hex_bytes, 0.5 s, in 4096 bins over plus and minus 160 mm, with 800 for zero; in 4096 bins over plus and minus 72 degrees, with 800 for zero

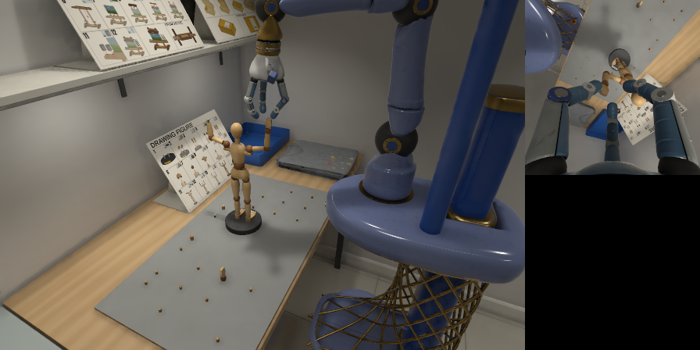R -2 273 811, -8 100 3, -92 -9 39, 36, tips 0 -26 147, 22 13 147, -23 13 146. Base. Camera 1514, -1 50 87, 100 3 0

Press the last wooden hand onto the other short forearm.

C2088AC2A83E82B72FBE1800800800800800800800800800800800800
